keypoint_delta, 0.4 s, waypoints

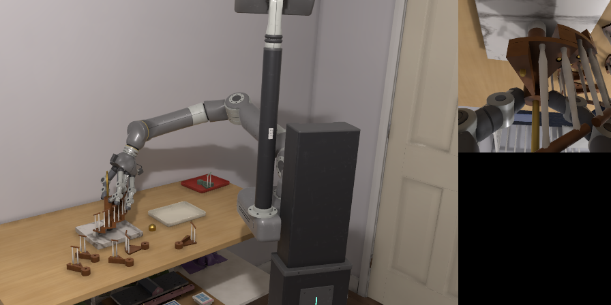R -432 713 1755, -38 82 -42, 73 -1 -68, 21, tips 0 -22 175, 30 95 176, 0 22 178, -30 99 175. Base. Camera 873, 1 29 96, 100 -4 0

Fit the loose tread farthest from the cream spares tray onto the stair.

R500501500495500503503500496t500496500m500503500 B500500500
